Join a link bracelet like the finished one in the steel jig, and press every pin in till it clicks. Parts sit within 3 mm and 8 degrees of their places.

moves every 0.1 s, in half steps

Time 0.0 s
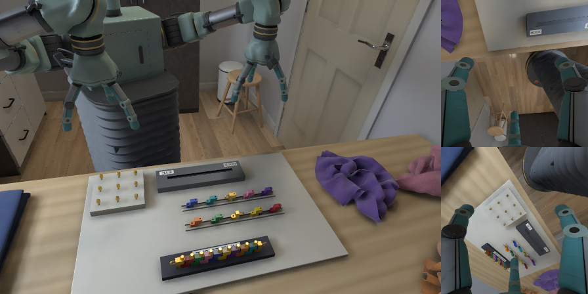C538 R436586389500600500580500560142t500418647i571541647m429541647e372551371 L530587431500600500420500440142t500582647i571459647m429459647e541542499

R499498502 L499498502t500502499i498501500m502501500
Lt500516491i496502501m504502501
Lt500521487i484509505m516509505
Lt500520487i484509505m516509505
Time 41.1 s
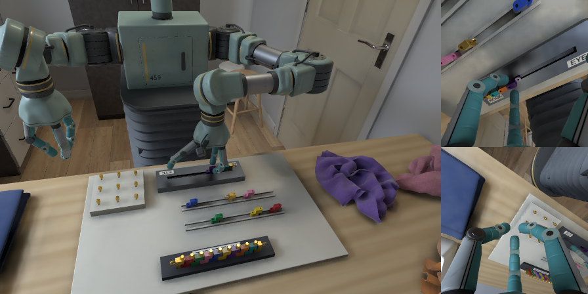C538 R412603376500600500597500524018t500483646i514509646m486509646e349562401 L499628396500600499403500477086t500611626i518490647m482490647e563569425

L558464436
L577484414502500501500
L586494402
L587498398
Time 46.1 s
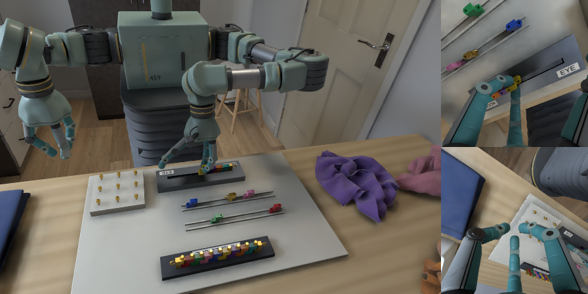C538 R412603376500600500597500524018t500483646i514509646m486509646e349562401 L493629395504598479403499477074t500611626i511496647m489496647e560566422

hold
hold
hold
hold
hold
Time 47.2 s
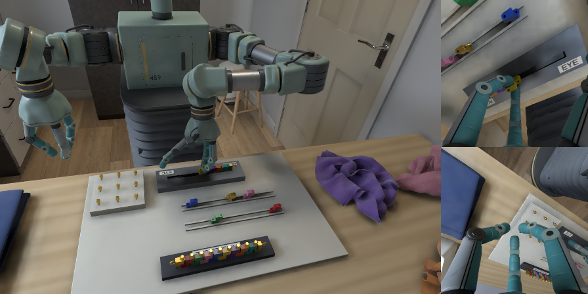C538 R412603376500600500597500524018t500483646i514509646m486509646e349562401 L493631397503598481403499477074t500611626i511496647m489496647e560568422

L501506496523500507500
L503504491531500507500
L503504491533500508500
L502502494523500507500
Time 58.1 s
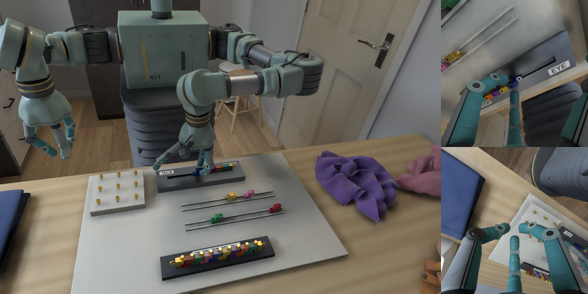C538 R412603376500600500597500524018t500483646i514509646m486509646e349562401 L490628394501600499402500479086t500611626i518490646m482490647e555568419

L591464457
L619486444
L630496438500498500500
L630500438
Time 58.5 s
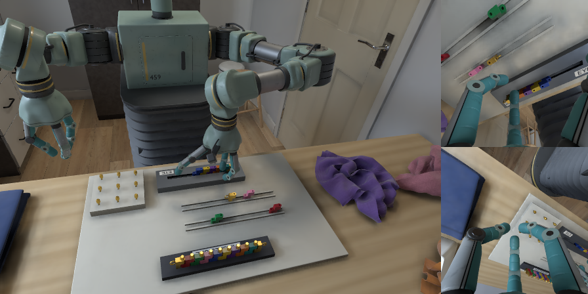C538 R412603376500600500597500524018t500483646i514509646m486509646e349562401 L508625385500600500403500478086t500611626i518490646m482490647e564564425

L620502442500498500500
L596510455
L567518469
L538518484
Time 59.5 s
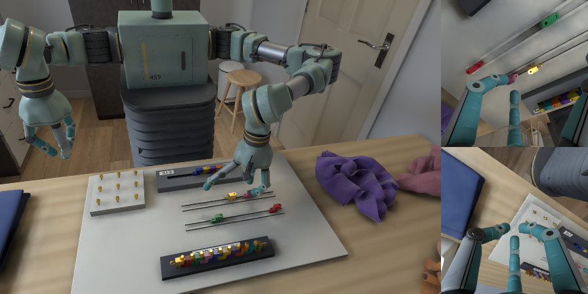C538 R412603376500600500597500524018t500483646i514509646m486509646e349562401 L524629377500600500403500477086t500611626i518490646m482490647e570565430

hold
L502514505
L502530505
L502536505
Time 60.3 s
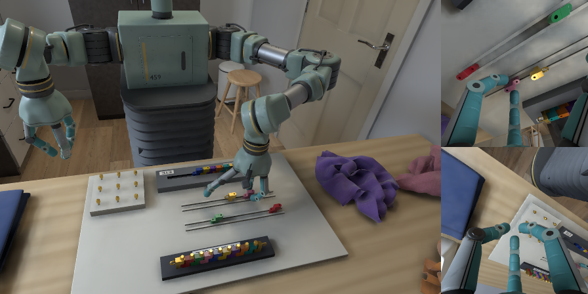C538 R412603376500600500597500524018t500483646i514509646m486509646e349562401 L524635378500600500403500477086t500611626i518490646m482490647e571569430

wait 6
Li495502501m504503501
hold
Li495502500m505503500
Li494504499m506503499
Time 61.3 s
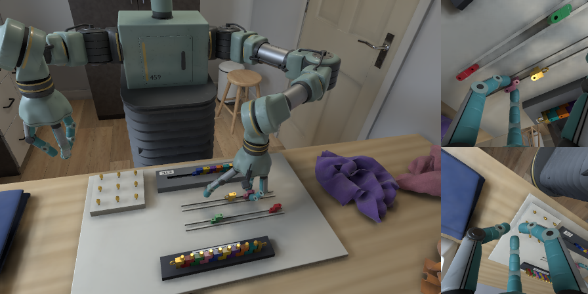C538 R412603376500600500597500524018t500483646i514509646m486509646e349562401 L524635377500600500403500477080t500611626i514492647m486492647e571569430

Li493504498m507504498
Li493504498m507504498
Li492504497m508503497
hold
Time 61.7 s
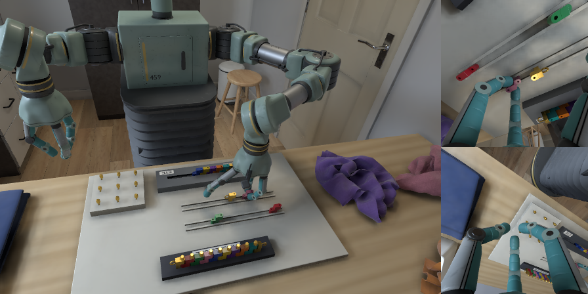C538 R412603376500600500597500524018t500483646i514509646m486509646e349562401 L524635377500600500403500477074t500611626i511495647m489496647e571569430

Li493502497
Li493501497
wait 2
L499468504494498498500e501490503
L489444507488498498500e502478505
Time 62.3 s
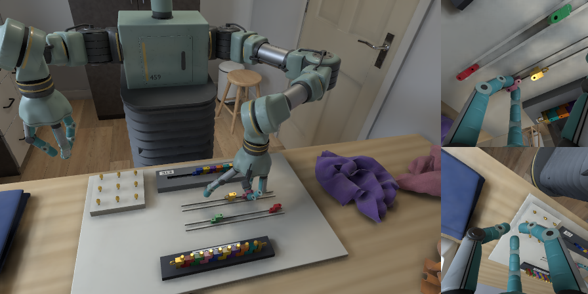C538 R412603376500600500597500524018t500483646i514509646m486509646e349562401 L524635377500600500403500477074t500611626i511496647m489496647e571569430

L454438519482498496500e493474497
L417452533481500495500e477482483
L386472543481500495500
L372488546481498495500
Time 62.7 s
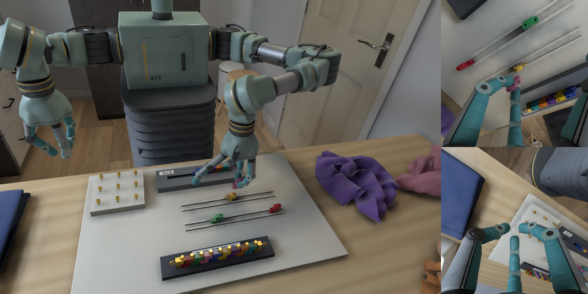C538 R412603376500600500597500524018t500483646i514509646m486509646e349562401 L514627381503599490403500476074t500611626i511496647m489496647e569565429

L367496548481498495500
L367498548482498496500
L374498545486500497500
L390500542
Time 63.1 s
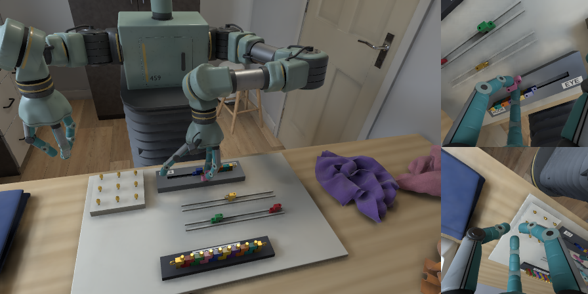C538 R412603376500600500597500524018t500483646i514509646m486509646e349562401 L493626387506598480403501475074t500611626i511496647m489496647e557564421

L425508540497500501500
L460516538
L486518531
L498514523
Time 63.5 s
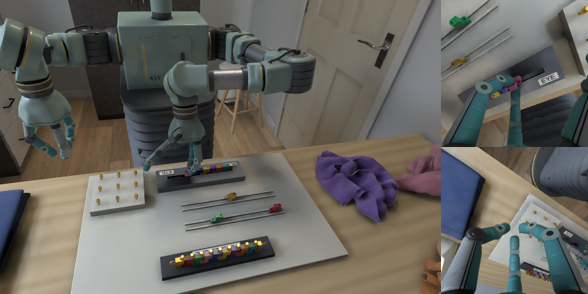C538 R412603376500600500597500524018t500483646i514509646m486509646e349562401 L484628393506598479403500475074t500611626i511496647m489496647e549566417

hold
hold
hold
hold
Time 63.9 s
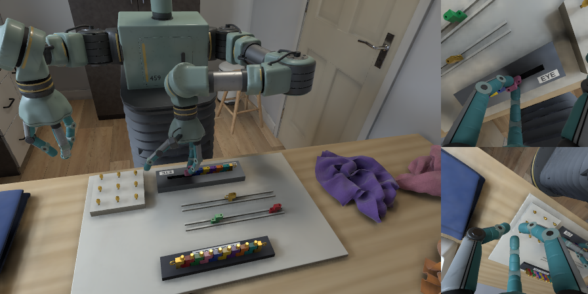C538 R412603376500600500597500524018t500483646i514509646m486509646e349562401 L484629394506598479403500475074t500611626i511496647m489496647e550567417

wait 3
L501498503
L503500503500498500500
L502504505
L501506509
L502508507507498503500
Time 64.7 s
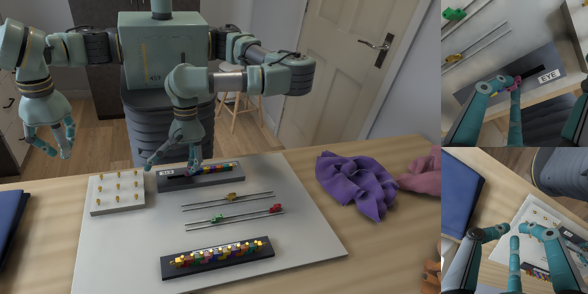C538 R412603376500600500597500524018t500483646i514509646m486509646e349562401 L484630394506598479403500474074t500611626i511496647m489496647e550567417

L502506501519498505500
L505506493529500509500
L504504489533500508500
L503504491529500509500
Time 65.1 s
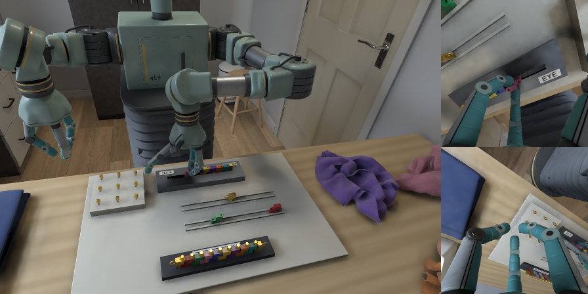C538 R412603376500600500597500524018t500483646i514509646m486509646e349562401 L484632394503600492403501474074t500611626i511496647m489496647e550569417

hold
hold
hold
hold
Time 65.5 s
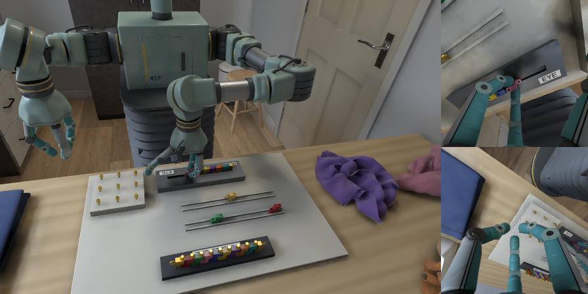C538 R412603376500600500597500524018t500483646i514509646m486509646e349562401 L484632393500600500403500474074t500611626i511496647m489496647e550571417

hold
Li504497500m496497500
hold
Li504498500m496498500
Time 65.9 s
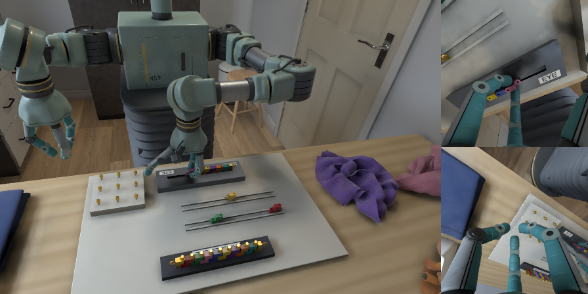C538 R412603376500600500597500524018t500483646i514509646m486509646e349562401 L484632393500600500403500474079t500611626i514494647m486494647e550571417

Li505497500m495497500
Li504497500m496497500
hold
Li501498500m499498500
hold
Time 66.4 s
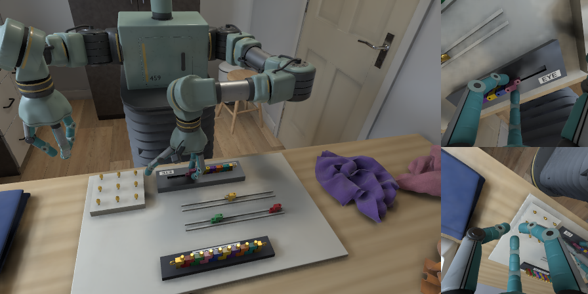C538 R412603376500600500597500524018t500483646i514509646m486509646e349562401 L484632393500600500403500474086t500611626i518490647m482490647e550571417

hold
L507470494
L512446479500502500500
L530444443
L547464409
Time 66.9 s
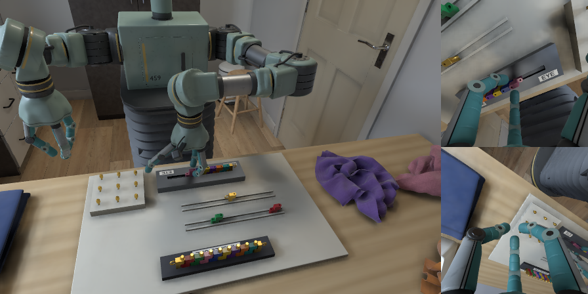C538 R412603376500600500597500524018t500483646i514509646m486509646e349562401 L486627390500600500403500475086t500611626i518490647m482490647e551566417

L561484382500502500500
L567496371e482498491
L568500370
L563502378
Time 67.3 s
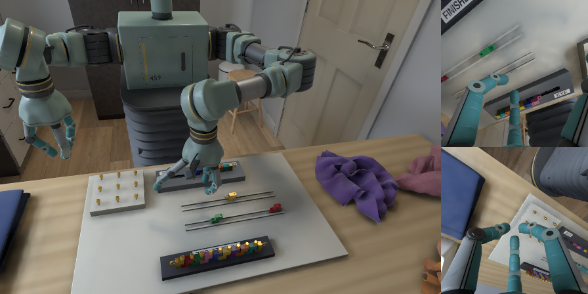C538 R412603376500600500597500524018t500483646i514509646m486509646e349562401 L495625371500600500403500475086t500611626i518490647m482490647e549564416

L551510404498502499500
L535516434
L522518463
L510512485
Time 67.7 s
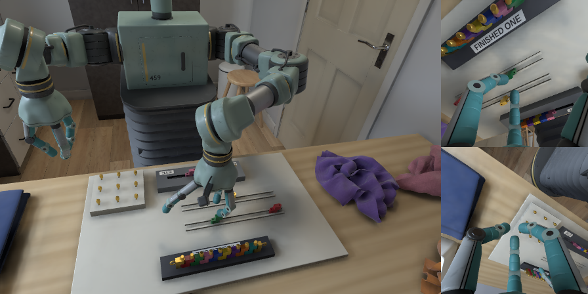C538 R412603376500600500597500524018t500483646i514509646m486509646e349562401 L502627358500600500403500476086t500611626i518490647m482490647e544565414

hold
hold
hold
L503516499
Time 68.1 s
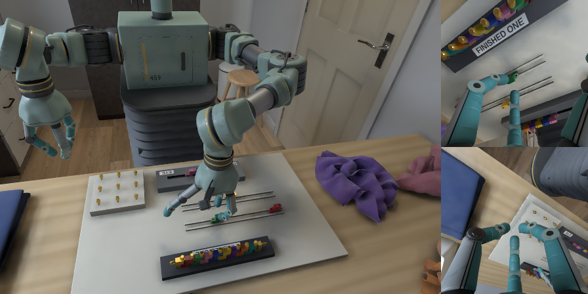C538 R412603376500600500597500524018t500483646i514509646m486509646e349562401 L502628357500600500403500476086t500611626i518490647m482490647e544566414

L505532498499500502500
L505538498
L504534501
L501520503
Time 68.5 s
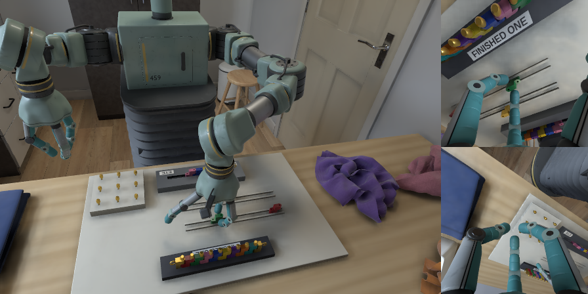C538 R412603376500600500597500524018t500483646i514509646m486509646e349562401 L503634356500600500403500476086t500611626i518490647m482490647e544569414

L501510503500502500500
hold
hold
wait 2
Li495502501m505502501
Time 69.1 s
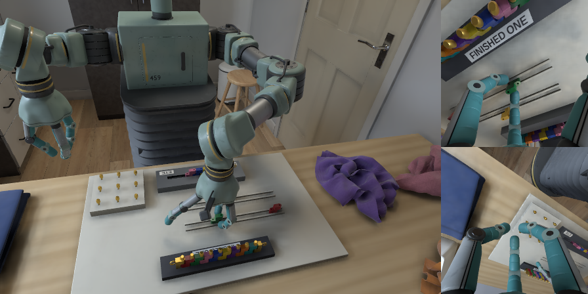C538 R412603376500600500597500524018t500483646i514509646m486509646e349562401 L502635356500600500403500477086t500611626i518490647m482490647e544570414

hold
Li495503500m505503500
Li493504498m507504498
Li492504497m507504497
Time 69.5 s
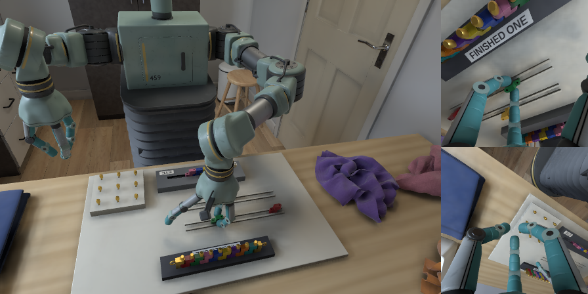C538 R412603376500600500597500524018t500483646i514509646m486509646e349562401 L502635356500600500403500477078t500611626i513493647m487493647e544570414

Li492504497m508504497
Li491504497m508503497
Li492502497
hold
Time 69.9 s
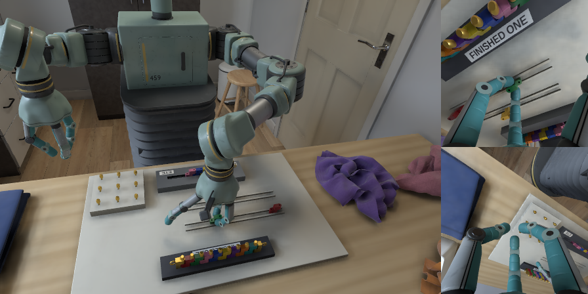C538 R412603376500600500597500524018t500483646i514509646m486509646e349562401 L502635356500600500403500477074t500611626i510496647m488495647e544570414

hold
L500470506490500498500
L494446515479500499500
L476440542471500498500
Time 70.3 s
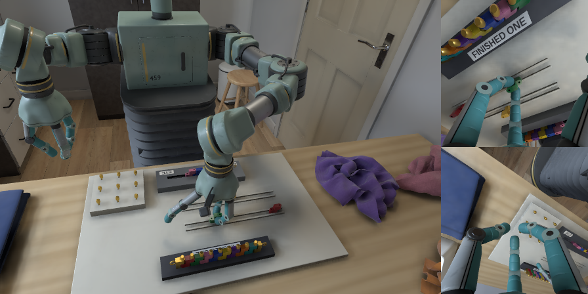C538 R412603376500600500597500524018t500483646i514509646m486509646e349562401 L502632356501600496403500477074t500611626i510496647m488495647e546569415

L453454574469500497500e547484524
L435474600469500497500e534496517
L426488613469500497500e520502510
L422494616469500497500e502500501
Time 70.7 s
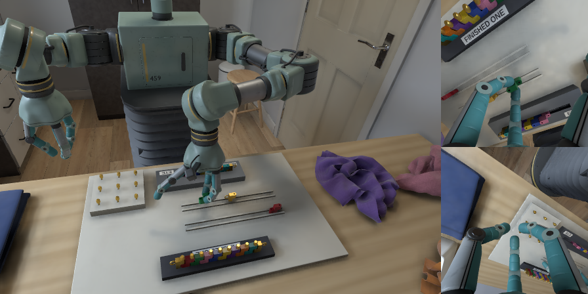C538 R412603376500600500597500524018t500483646i514509646m486509646e349562401 L494627368503598479403498477074t500611626i510496647m488495647e552566418

L422498618471500498500
L427500609479500499500
L438500598487500500500
L458508578
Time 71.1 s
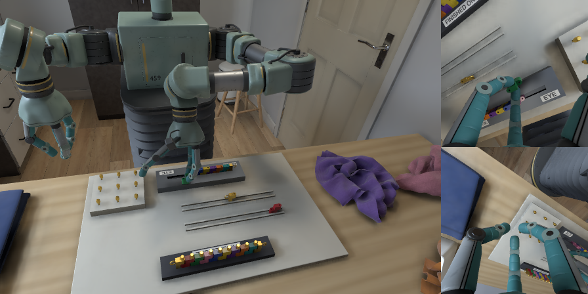C538 R412603376500600500597500524018t500483646i514509646m486509646e349562401 L482627385504594466403496478074t500611626i510496647m488495647e548565416

L478516560
L492518540
L500514523
hold
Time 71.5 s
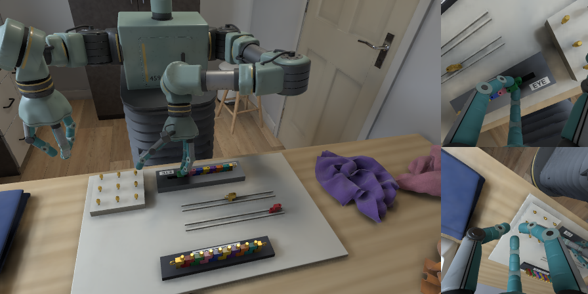C538 R412603376500600500597500524018t500483646i514509646m486509646e349562401 L479629392504594465403496478074t500611626i510496647m488495647e546566415

L502502507
hold
hold
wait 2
L504498501505496504500
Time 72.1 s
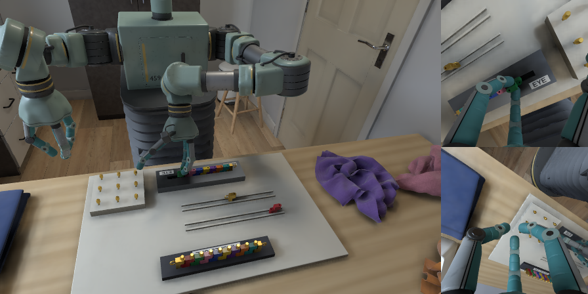C538 R412603376500600500597500524018t500483646i514509646m486509646e349562401 L479630393504594466403496478074t500611626i510496647m488495647e546567415

L503500503509492505500
L502502505509492505500
L502506507507496503500
L501506503515498506500
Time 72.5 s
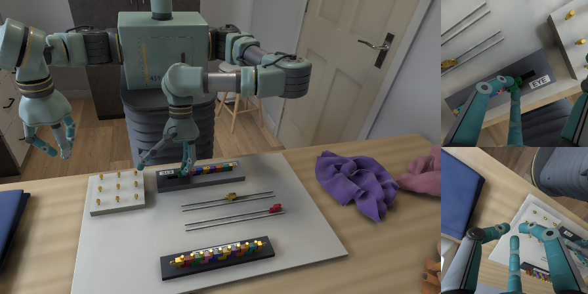C538 R412603376500600500597500524018t500483646i514509646m486509646e349562401 L479631393503595470404495474074t500611626i510496647m488495647e547568415

L503506497525500507500
L503504491531500507500
L503504491533500508500
L503502493523500507500
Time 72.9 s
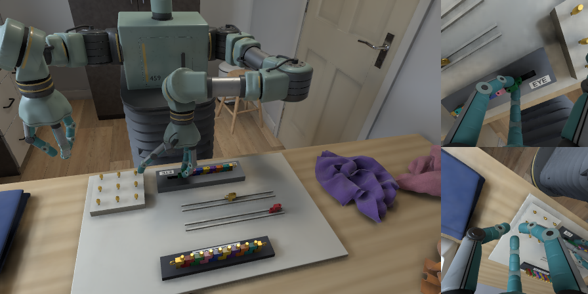C538 R412603376500600500597500524018t500483646i514509646m486509646e349562401 L479632393500599484404495473074t500611626i510496647m488495647e548571416

hold
L502498501
hold
hold
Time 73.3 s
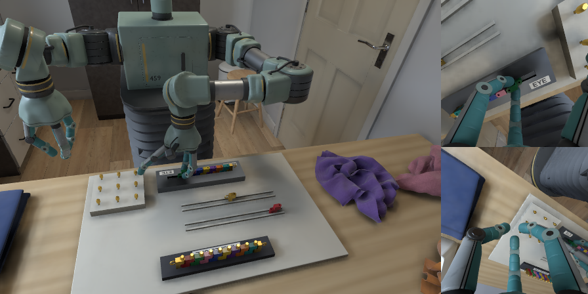C538 R412603376500600500597500524018t500483646i514509646m486509646e349562401 L479632392498599490404495473074t500611626i510496647m488495647e549572416

hold
hold
Li504497500m496497500
hold
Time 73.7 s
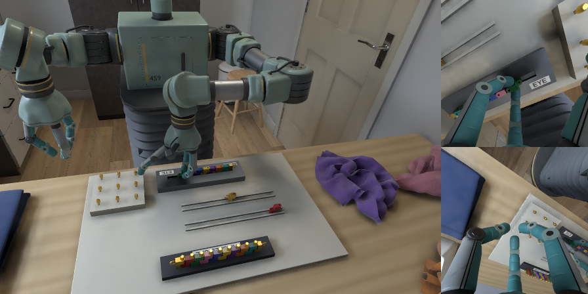C538 R412603376500600500597500524018t500483646i514509646m486509646e349562401 L479632392498599490404495473075t500611626i511496647m487495647e549572416

Li504498500m496497500
Li504498499m496497499
Li505497500m497497500
Li504496500m498498500
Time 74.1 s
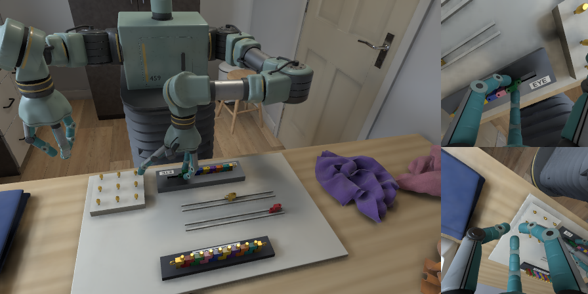C538 R412603376500600500597500524018t500483646i514509646m486509646e349562401 L480632392498599489404495473083t500611626i516493646m482491647e549572416

hold
Lm500499500
hold
hold
L511470500503500499500
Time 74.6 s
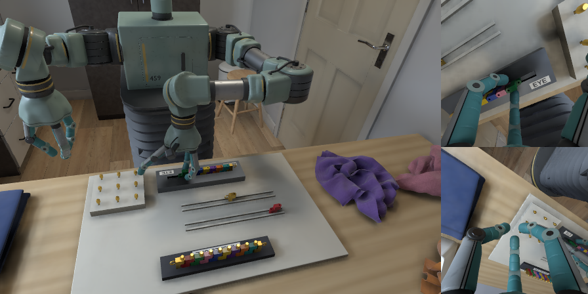C538 R412603376500600500597500524018t500483646i514509646m486509646e349562401 L480632392498599490404495473086t500611626i518490646m482490647e549572416

L524446492504502500500
L561444474505502498500
L596462459507502498500
L627484447507502498500
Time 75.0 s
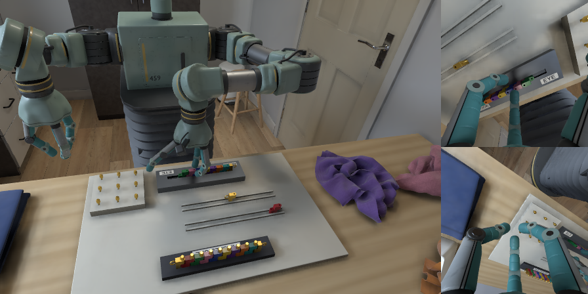C538 R412603376500600500597500524018t500483646i514509646m486509646e349562401 L489625388499600493404497474086t500611626i518490646m482490647e553566419

L639494441506502500500e573498544
L642498440504504500500e567498544
L642500440505504498500e552500537
L642500440505504498500
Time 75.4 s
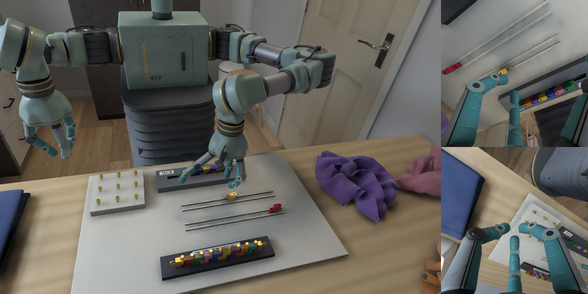C538 R412603376500600500597500524018t500483646i514509646m486509646e349562401 L511625378499600496403498475086t500611626i518490646m482490647e564565426

L642500440505502498500
L639500441505502498500
L632502445505502498500
L606508456
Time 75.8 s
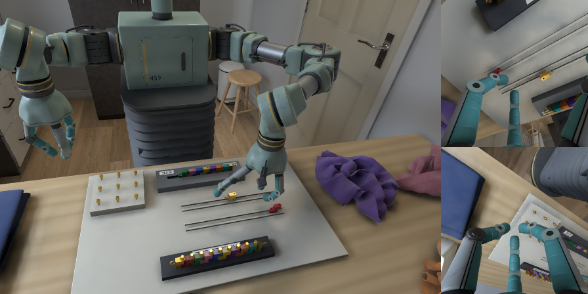C538 R412603376500600500597500524018t500483646i514509646m486509646e349562401 L532626369500600500403499476086t500611626i518490646m482490647e569564430

L575516470
L542516486
L519512494
hold
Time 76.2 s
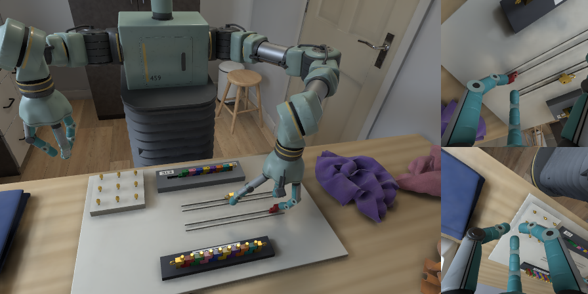C538 R412603376500600500597500524018t500483646i514509646m486509646e349562401 L540628366500600500403500477086t500611626i518490646m482490647e570565430

hold
L499500502
hold
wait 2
L500514504
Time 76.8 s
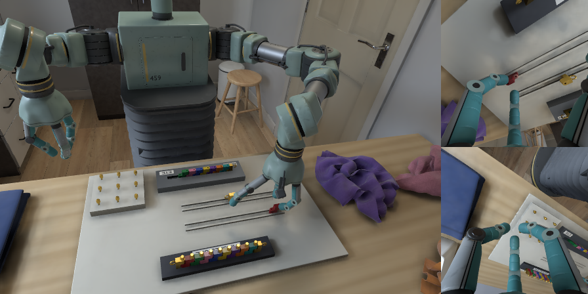C538 R412603376500600500597500524018t500483646i514509646m486509646e349562401 L540629365500600500403500477086t500611626i518490646m482490647e570566430

L502530505
L502538505
L503532503
L501520503
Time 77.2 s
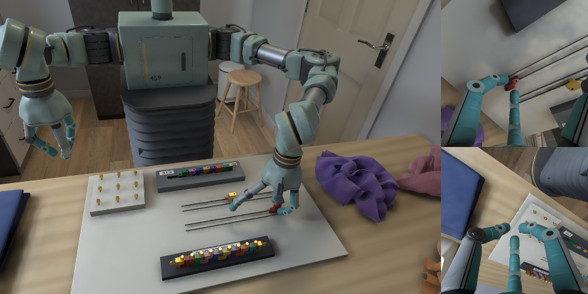C538 R412603376500600500597500524018t500483646i514509646m486509646e349562401 L540634366500600500403500477086t500611626i518490646m482490647e570569430

hold
hold
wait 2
Li495502501m505503501
hold
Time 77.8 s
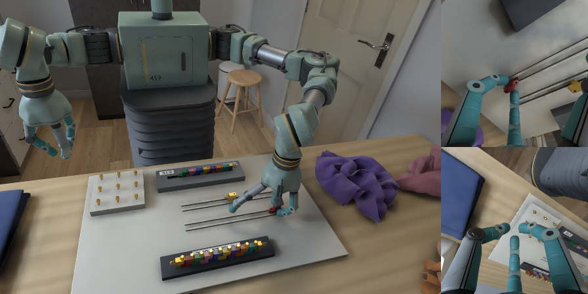C538 R412603376500600500597500524018t500483646i514509646m486509646e349562401 L540635366500600500403500477085t500611626i518490647m483490647e570570430

Li496502501m505503500
Li494504499m507504498
Li493504498m508504497
Li493504497m508504497
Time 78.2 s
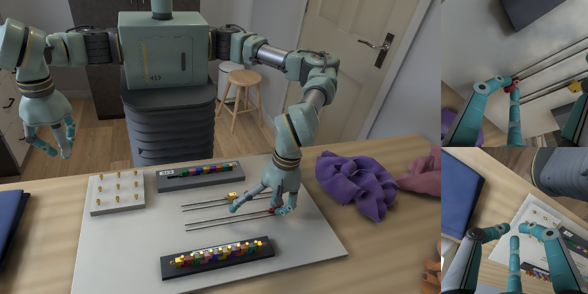C538 R412603376500600500597500524018t500483646i514509646m486509646e349562401 L540635366500600500403500477076t500611626i512494647m489494647e570570430

Li492504496m509504496
Li492503497
Lm508501497
Li492501497
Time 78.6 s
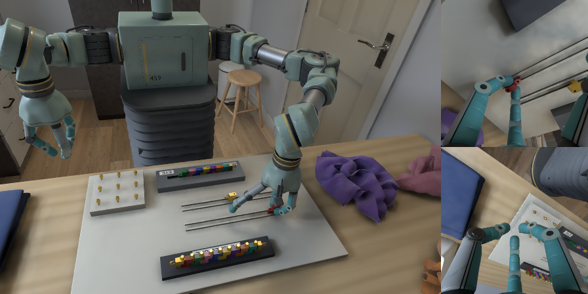C538 R412603376500600500597500524018t500483646i514509646m486509646e349562401 L540635366500600500403500477074t500611626i512496647m490497647e570570430

hold
hold
L496468505496502500500
L484442509490502498500
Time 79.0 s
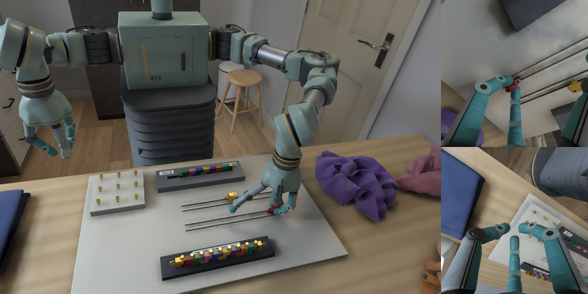C538 R412603376500600500597500524018t500483646i514509646m486509646e349562401 L540635366500600500403500477074t500611626i512496647m490497647e570569430

L449438522486502497500
L409456537486502497500
L378476546486502497500
L363488551486502497500
